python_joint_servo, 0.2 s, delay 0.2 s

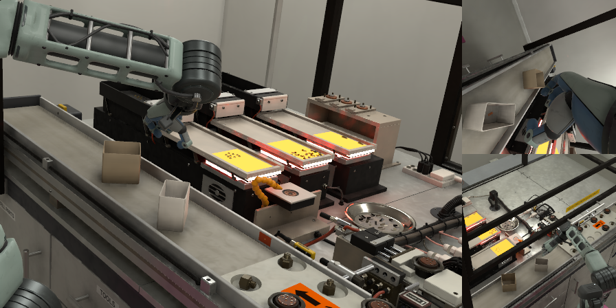R joints 46 -23 27 122 57 85 -138, 606 19 257, 43 12 -90, -16 99 5, 30, tips 12 10 91, 13 69 92, 5 37 62, -8 34 55, -18 33 50. Camera -58 -862 644, 64 69 -34, 75 -65 11
arm.servo_j([0.807, -0.404, 0.469, 2.127, 0.999, 1.489, -2.403])
arm.gripper.move(0.030)
arm.move_thumb(0.012, 0.010, 0.091)
arm.move_index(0.013, 0.069, 0.092)
arm.move_middle(0.005, 0.037, 0.062)
arm.move_ring(-0.008, 0.034, 0.055)
arm.move_little(-0.018, 0.033, 0.050)

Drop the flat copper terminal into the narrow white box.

arm.servo_j([0.806, -0.407, 0.464, 2.125, 0.997, 1.495, -2.401])
arm.move_thumb(0.013, 0.010, 0.091)
arm.move_index(0.013, 0.069, 0.091)
arm.move_little(-0.018, 0.033, 0.049)
